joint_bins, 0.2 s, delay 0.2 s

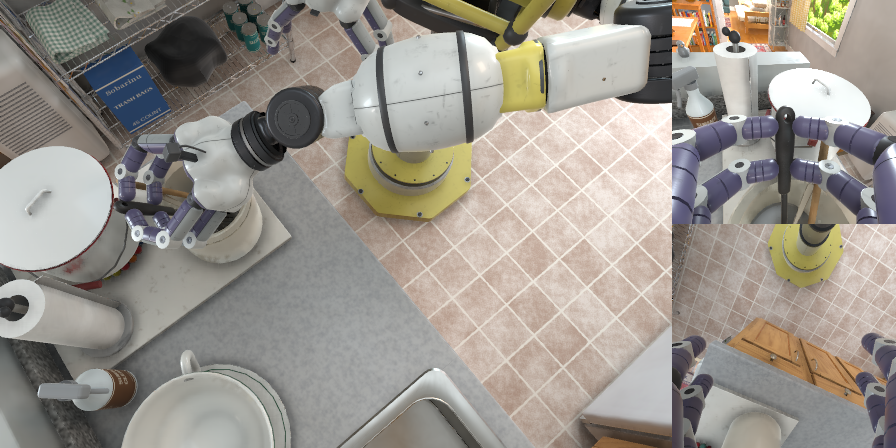R joints 122 32 -84 116 124 -97 -9, 449 -129 228, 0 0 -100, -12 99 0, 202, tips 29 -117 235, 29 116 235, -29 116 235, -29 -116 235. L joints 127 3 -122 80 -100 19 -24, 919 -229 268, 66 -60 -46, -63 -77 10, 15, tips 29 22 211, 29 -19 210, -29 -18 210, -29 20 211. Torso joints 542. Camera 985 199 999, -28 -16 -95, -50 86 0

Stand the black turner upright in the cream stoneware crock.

128 128 128 128 128 128 128 255 128 128 128 128 128 128 128 128 128 128 128 128 128 128 128 128 128 128 128 45 128 132 127 128 122 129 128 121 129 128 134 128 128
